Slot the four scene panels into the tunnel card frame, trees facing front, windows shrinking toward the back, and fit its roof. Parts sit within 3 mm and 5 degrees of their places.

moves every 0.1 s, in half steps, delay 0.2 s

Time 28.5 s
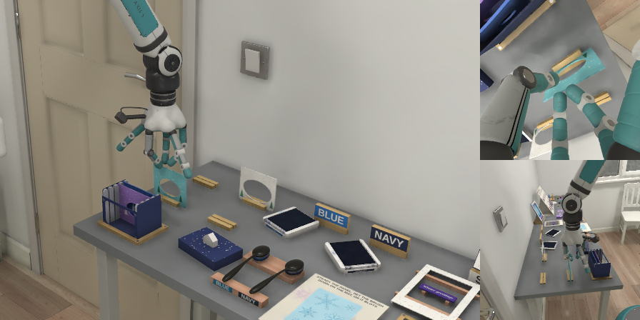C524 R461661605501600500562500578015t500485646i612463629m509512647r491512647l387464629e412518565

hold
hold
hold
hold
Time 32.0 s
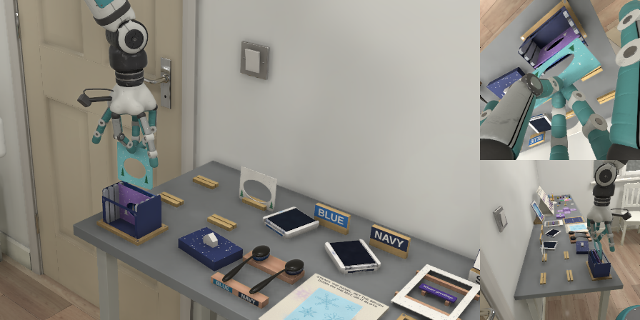C524 R444641575504600504563495578000t500492646i593470644m505505650r493506647l411471645e391496541

hold
R499498498t500507496i501500499m491488492
hold
hold
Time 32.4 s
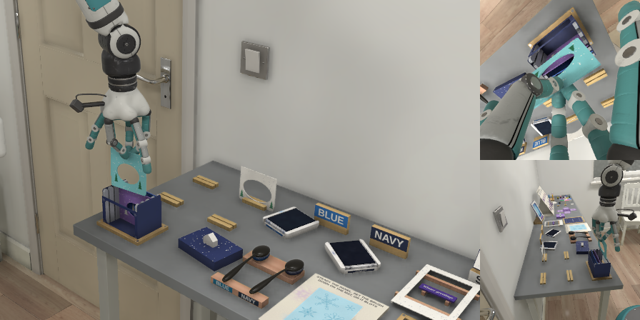C524 R443642573504600503563495578000t500492646i593470644m505505650r493506647l411471645e391496541

R500500500505502502500i498500501
R503502501508502503500
R505504502509502505500
R505504502509502505500
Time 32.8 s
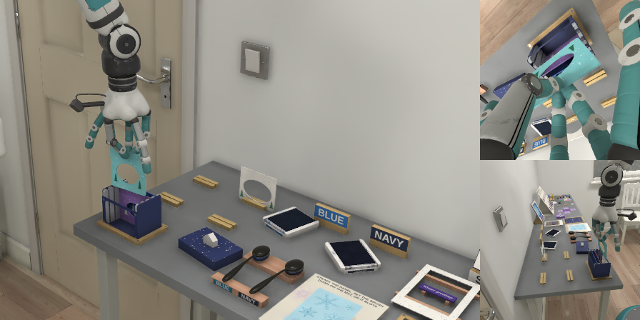C524 R443642573503600505563494577000t500492646i593470643m505505650r493506647l411471645e391496541

R503506501506502504500
R502506499
R499508498503500501500
R499508498
